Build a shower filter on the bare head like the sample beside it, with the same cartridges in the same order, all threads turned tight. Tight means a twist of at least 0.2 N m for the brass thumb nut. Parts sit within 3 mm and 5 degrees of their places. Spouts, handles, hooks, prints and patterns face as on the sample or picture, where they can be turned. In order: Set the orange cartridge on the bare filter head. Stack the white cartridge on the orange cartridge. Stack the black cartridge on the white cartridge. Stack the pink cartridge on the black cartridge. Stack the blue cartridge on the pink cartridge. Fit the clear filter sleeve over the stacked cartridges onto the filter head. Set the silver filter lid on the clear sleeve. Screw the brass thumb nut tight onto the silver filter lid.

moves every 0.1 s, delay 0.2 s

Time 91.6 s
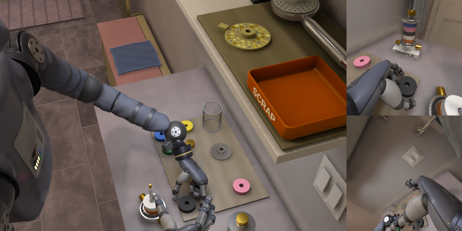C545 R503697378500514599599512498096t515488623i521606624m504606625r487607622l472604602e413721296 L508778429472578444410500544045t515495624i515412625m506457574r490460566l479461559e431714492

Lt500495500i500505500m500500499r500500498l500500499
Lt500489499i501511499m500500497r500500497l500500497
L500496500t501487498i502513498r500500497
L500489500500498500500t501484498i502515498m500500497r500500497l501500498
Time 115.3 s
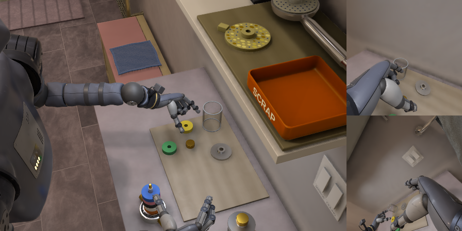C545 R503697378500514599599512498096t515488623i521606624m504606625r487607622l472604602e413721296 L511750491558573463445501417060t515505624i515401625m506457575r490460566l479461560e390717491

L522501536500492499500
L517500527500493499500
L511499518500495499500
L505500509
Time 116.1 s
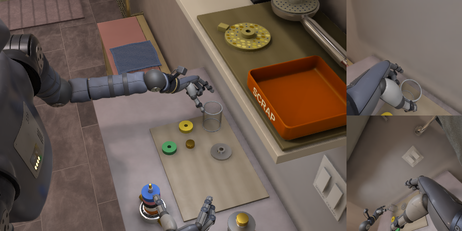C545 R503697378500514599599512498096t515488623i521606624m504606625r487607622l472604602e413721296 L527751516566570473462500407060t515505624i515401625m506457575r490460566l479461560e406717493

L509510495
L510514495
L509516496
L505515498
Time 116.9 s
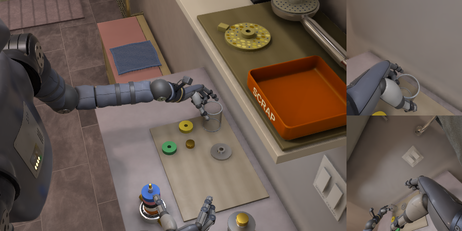C545 R503697378500514599599512498096t515488623i521606624m504606625r487607622l472604602e413721296 L532760514566570473462500407060t515505624i515401625m506457574r490460566l479461560e412720488

hold
Lt500492500i500509500
Lt500488500i500512500
Lt500489500i500511500
Lt500494500i500499500
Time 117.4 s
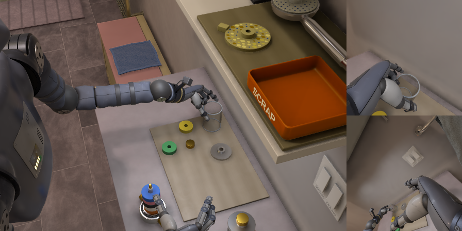C545 R503697378500514599599512498096t515488623i521606624m504606625r487607622l472604602e413721296 L531760514566570473462500407057t515503625i515404626m506457574r490460566l479461560e412720488

Lt500492500i500508500m500500499r500500499l500500499
Lt501479499i502522499m500500497r500500497l501500498
Lt502467495i503535494l501500497
Lt502466494m500500497r500500497
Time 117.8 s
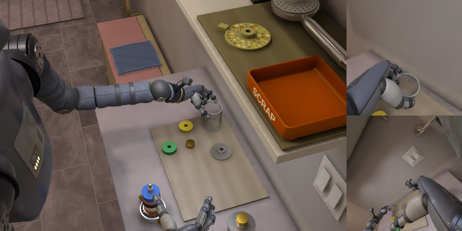C545 R503697378500514599599512498096t515488623i521606624m504606625r487607622l472604602e413721296 L531760514566570473462500407045t515494625i515411626m506457574r490460566l479461560e412720488

L501495500500501500500t502464493i503534493m500500497r500500497l501500497
L501487500500503500500m500500497r500500497
L496479496500507500500i503535493m500500497r500500497l500499498
L488475487500511500500t503465493m500500497r500499497l500500498
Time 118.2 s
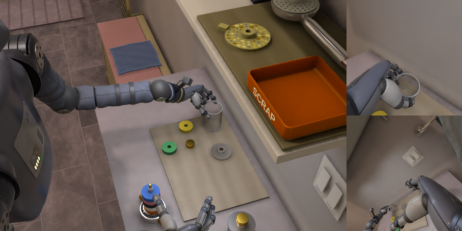C545 R503697378500514599599512498096t515488623i521606624m504606625r487607622l472604602e413721296 L531759514566571473462500408041t515492625i515415626m506457570r490460562l479461556e412720488

L481476475500514500500e474479528
L475479466500516500500m500500497r500499498l500499498
L471482462500517500500
L471483461500517500500
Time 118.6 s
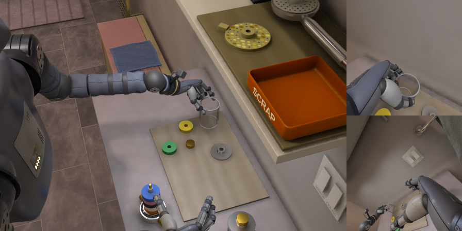C545 R503697378500514599599512498096t515488623i521606624m504606625r487607622l472604602e413721296 L528751510562571465451500413041t515492625i514415626m506457567r490460559l479461554e404713498

L471482461499516500500m500499498r499499499l500499499
L471482461499517500500
L471483461500517500500
L472482461500517500500m500499499r500498499l500499499
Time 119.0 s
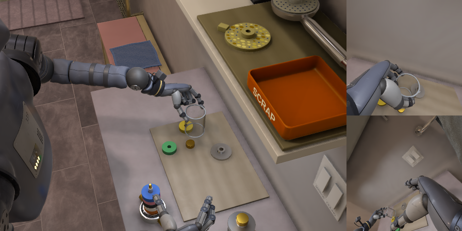C545 R503697378500514599599512498096t515488623i521606624m504606625r487607622l472604602e413721296 L513742491550571450429500429041t515492624i514415625m506456564r490459557l479459552e392703507

L472482461499517500500e491467520
L472482460499517500500e494466519
L472483460500516500500e498468517
L472483461500516500500e501470515
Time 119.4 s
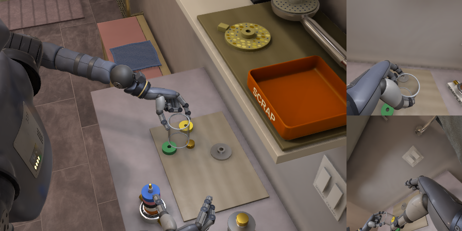C545 R503697378500514599599512498096t515488623i521606624m504606625r487607622l472604602e413721296 L501735475537571440415500447042t515492624i514415625m506455562r490457556l478458551e386690515

L472483462499516500500
L473483463499516500500
L478486469500513500500
L485491478500510500500
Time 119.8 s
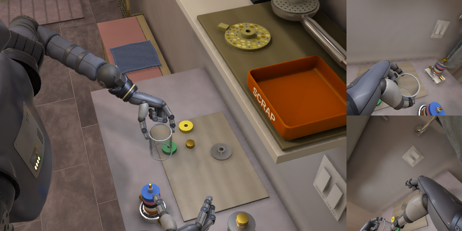C545 R503697378500514599599512498096t515488623i521606624m504606625r487607622l472604602e413721296 L488728458522571433405500469042t515492624i514415625m506455562r490457556l478458551e385677521

L491495487499506500500t501465493
hold
L500499500
hold
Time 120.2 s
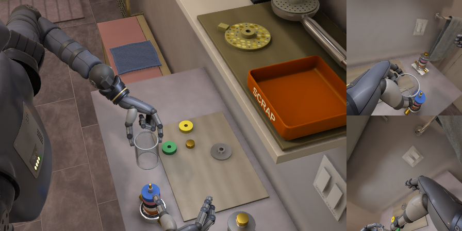C545 R503697378500514599599512498096t515488623i521606624m504606625r487607622l472604602e413721296 L478722445509571430401500487042t515492624i514415625m506455562r490457556l478458551e388671524

hold
L501500491
L503500481
L504500471
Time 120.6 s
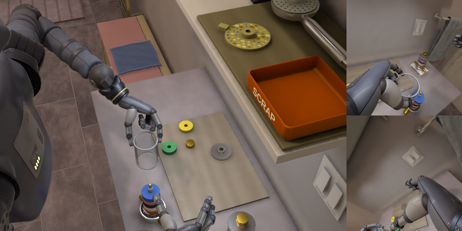C545 R503697378500514599599512498096t515488623i521606624m504606625r487607622l472604602e413721296 L478722445509571430401500487042t514492624i514415625m506455562r490457556l478458551e388671524

L505501464
L505504465
L504509472
L502516484
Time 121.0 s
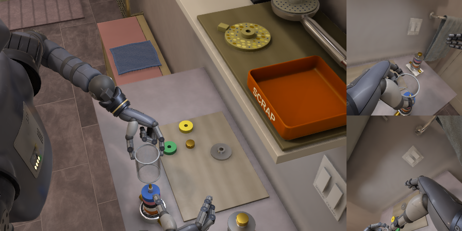C545 R503697378500514599599512498096t515488623i521606624m504606625r487607622l472604602e413721296 L480723431509570429401500487042t514492624i514415625m506455562r490457556l478458551e390689517

L500521494
L499524500
L499525501
L500528500
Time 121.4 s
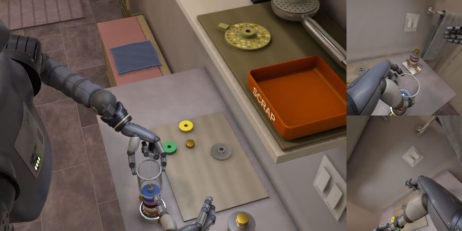C545 R503697378500514599599512498096t515488623i521606624m504606625r487607622l472604602e413721296 L481730425509570430401500487042t514492624i514415625m506455562r490457556l478458551e391701509

L500529500
L500530500
L500529500
L500524500
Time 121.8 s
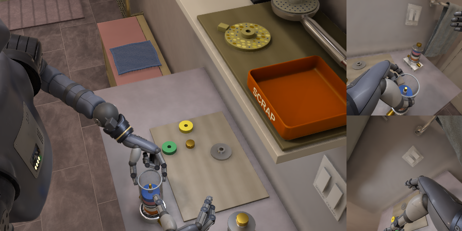C545 R503697378500514599599512498096t515488623i521606624m504606625r487607622l472604602e413721296 L480743425509570430401500488042t514492624i514415625m506455562r490457556l478458551e388704506

L500518501
L499514501
L500511500501500500500
L500509500
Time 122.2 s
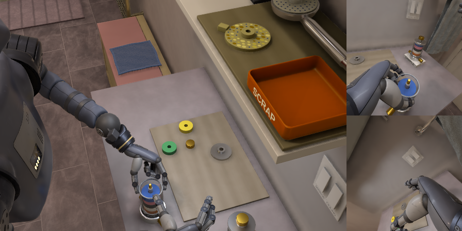C545 R503697378500514599599512498096t515488623i521606624m504606625r487607622l472604602e413721296 L480753425509570429401500487042t514492624i514415625m506455562r490457556l478458551e388706503

L499508501
L499503500
L500499500
L500498500
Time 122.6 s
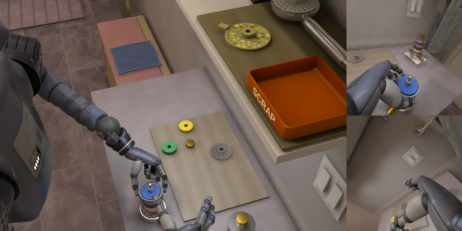C545 R503697378500514599599512498096t515488623i521606624m504606625r487607622l472604602e413721296 L480756425509570430401501487042t516492624i515415626m506455562r490457556l478458551e388707502

hold
L500499500
hold
Lt502473496i503526496
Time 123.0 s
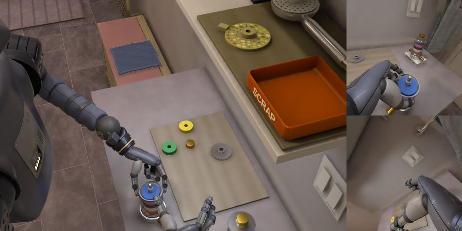C545 R503697378500514599599512498096t515488623i521606624m504606625r487607622l472604602e413721296 L480755425509571430401500487042t514492624i514415625m506455562r490457556l478458551e387707502

Lt501491500i501509500
L500499500500499500500t500501500i500499500
Lt500502500i500498500
L500499501500501500500t500502500i500497500
L500496503t501503500i500496500
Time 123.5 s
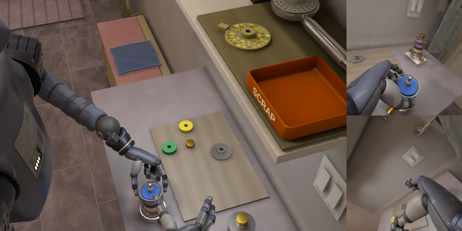C545 R503697378500514599599512498096t515488623i521606624m504606625r487607622l472604602e413721296 L480755425510571430401500486045t514494624i514413625m506455562r490457556l478458551e387707501

L499493506t501508500i501492500m500501505r500502504l500502504
L498488509500498500500t501506500i501495500m500502507r500501503l500501503
L499485512500496501500t500503500m500501508r500502507l501502506
L506486522502493501500m500500506r500501504l501500503e495491507
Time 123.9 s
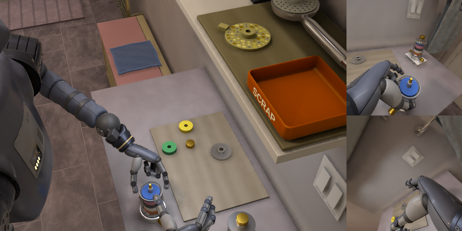C545 R503697378500514599599512498096t515488623i521606624m504606625r487607622l472604602e413721296 L480753426509571430401500487052t515498624i514408626m506455563r490457557l478459551e387706504

L515490531503490501500m500500505r500500504l500500503
L525500535503489501500r500500502l500500502
L532511535503489502500r500500502
L535515535502489501500r500500502
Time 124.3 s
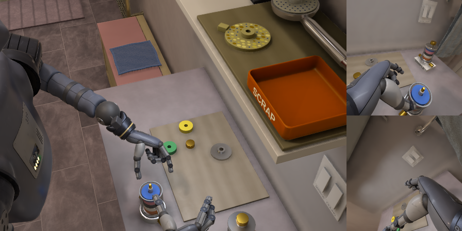C545 R503697378500514599599512498096t515488623i521606624m504606625r487607622l472604602e413721296 L483748436515573433403499477055t515502624i515406626m506456573r490459563l478460557e385702506

L534515535503489501500r500500502l501500501
L534515535503489501500r500501501
L534514535503489501500
L534515535503489501500l500501501
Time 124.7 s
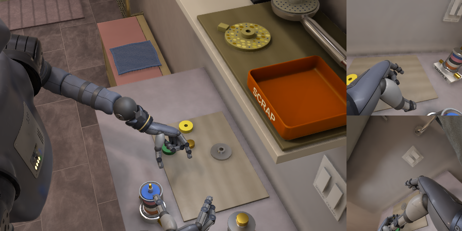C545 R503697378500514599599512498096t515488623i521606624m504606625r487607622l472604602e413721296 L501754454525576440409499459055t515502624i515406626m506457574r490459566l479460559e391706504

L534515535503489502500
L534515534503489502500
L533515534503488501500e526510488
L532514533503489501500e527509489
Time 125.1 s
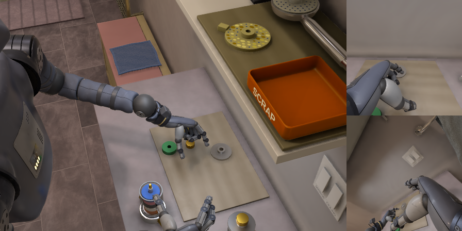C545 R503697378501514599599512498096t515488623i521606624m504606625r487607622l472604602e413721296 L517761469533579448417498445055t515502624i515406626m506457574r490460566l479461560e401711500

L530512530503490501500e527508488
L523510523503492501500
L514506515502495500500
L506503507
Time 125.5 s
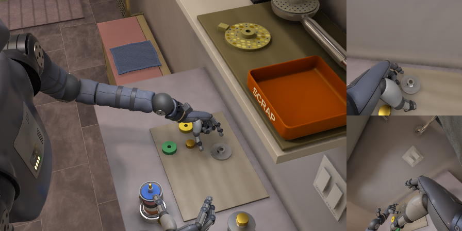C545 R503697378500514599599512498096t515488623i521606624m504606625r487607622l472604602e413721296 L531767483539581457426499432055t515502624i515406626m506457574r490460566l479461560e413715496

hold
hold
hold
L502501498t500496500i500503500
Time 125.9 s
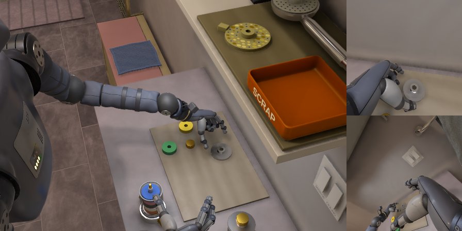C545 R503697378500514599599512498096t515488623i521606624m504606625r487607622l472604602e413721296 L533768486540582459428500430055t515502624i515406626m506457574r490460566l479461560e417716494

L504502497t500488500i500511500
L506504495t500488500i500511500
L506505494t500489500i500511500
L507506493t500489500i500511500
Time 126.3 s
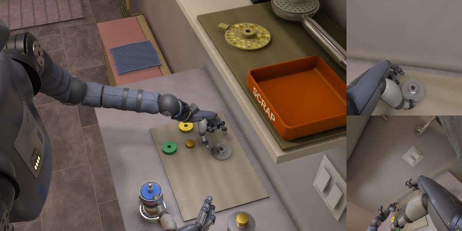C545 R503697378500514599599512498096t515488623i521606624m504606625r487607622l472604602e413721296 L535769485540582459428500430044t515494624i515413626m506457574r490460566l479461560e418716493

L507507493t501500500i500501500
L505508495t501492499i501509499m500500499r500500499l500500499
L503508497t500499500i500504500m500500501r500500501l501500500
L501507499t500497500
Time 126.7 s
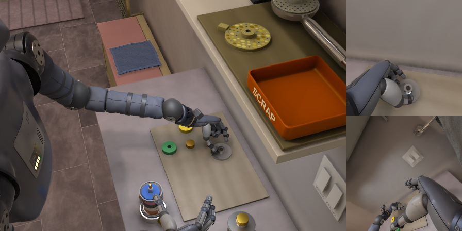C545 R503697378500514599599512498096t515488623i521606624m504606625r487607622l472604602e413721296 L537772482540582459428500430031t515485624i515422626m506457574r490460566l479461560e421718490

L500507500t500495499i500505499m500499500r500499500
L500507500t501481497i502518496m500500497r500500497l500499498
L500505500t500497500i500503500m500500499r500500499l500499500
L500503499t499504501i499493501m500500501r500500501
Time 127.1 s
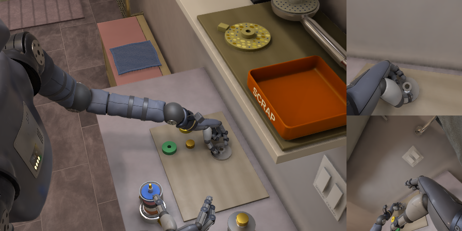C545 R503697378500514599599512498096t515488623i521606624m504606625r487607622l472604602e413721296 L538775482540582459428500430021t515479624i516430625m506456574r490460566l479461560e422719488

Lt499507501i498489501l500500501
Li499494501
L500501500t500504500i500498500
Lt499496500i500504500
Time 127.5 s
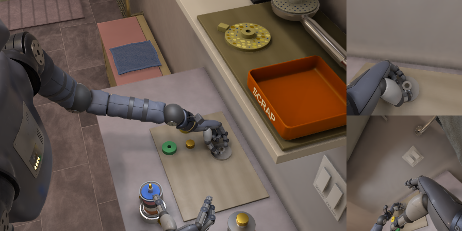C545 R503697378500514599599512498096t515488623i521606624m504606625r487607622l472604602e413721296 L538776482540582459428500430021t515478624i515427625m506456574r490460566l479460560e423719487

Lt499488500i500512500
Lt499496500i500504500
Lt500491498i501509498m500500498r500500498l500500498
Lt501487496i502512496m500500497r500500497
Lt500488497i501510497m500500497r500500497l501500497
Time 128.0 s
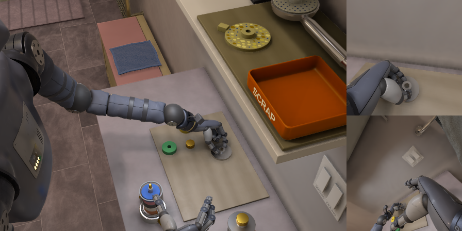C545 R503697378500514599599512498096t515488623i521606624m504606625r487607622l472604602e413721296 L538776482540582459428500430013t516473625i515434626m506456574r490460566l479460560e423719487

L501499500t500491498i501508498m500500497r500500497
L500492500t500493499i501506499m500500497r500500497l501499498
L498483499500502500500t500497499i501503499m500500497r500500497l500500498
L490474493500506500500t501496499m500500497r500500497l500500498
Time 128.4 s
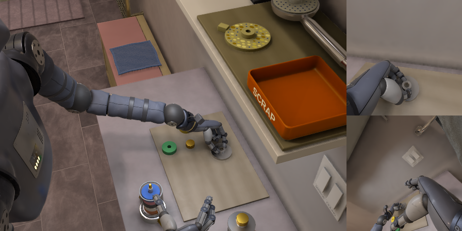C545 R503697378500514599599512498096t515488623i521606624m504606625r487607622l472604602e413721296 L538776482540582459428500430010t516471624i515436625m507456571r490460563l479460557e423719487

L479471485500509500500t500497499m500500497l500500498
L468474477500509500500t501495499i500505499m500500497r500499498l500499498e472489521
L463477473500510500500t501494499i500507499m500500497l500499498e469489519
L462479472500510500500t502492498i501508498m500499498r499499498e470489516
